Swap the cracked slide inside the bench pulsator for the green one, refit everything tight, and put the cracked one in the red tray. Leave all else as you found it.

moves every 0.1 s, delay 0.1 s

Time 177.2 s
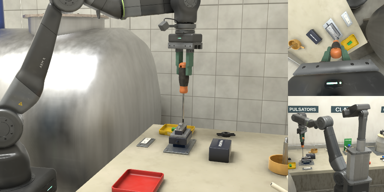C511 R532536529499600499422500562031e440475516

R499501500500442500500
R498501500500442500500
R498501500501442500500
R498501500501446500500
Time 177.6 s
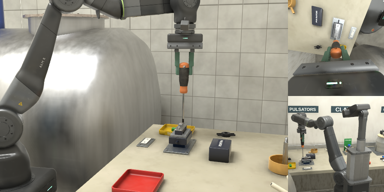C511 R531536529500600499402500481031e440474516

R499501500501465500500
hold
hold
hold
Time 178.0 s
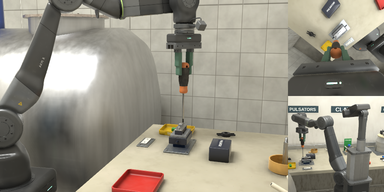C511 R531536529500600499417500444031e440474516

R499498500
R499496500501503500500
R499495500501523500500
R499497500501545500500
R499499500500555500500
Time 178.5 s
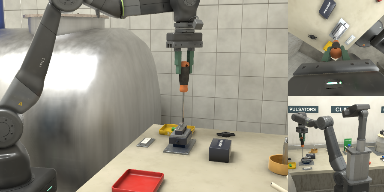C511 R532535529500600500406500465031e440474516

R499499499500557500500
R499499499500557500500
R499499499500557500500
R499499499500557500500
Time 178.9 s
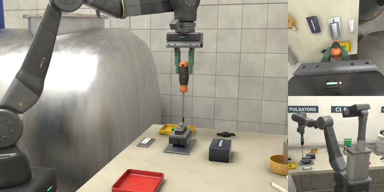C511 R532535529500600500412500547031e440474516

R499499499500557500500
R499499499500557500500
R499499499501557500500
R499499499501557500500
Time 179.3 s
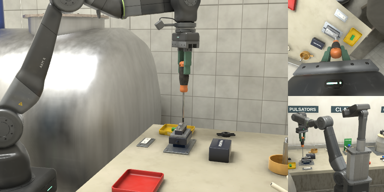C511 R532535529499600500489500599031e440475516

R499498499500557500500
R499499499500557500500
R498499499500557500500
R498499499500557500500
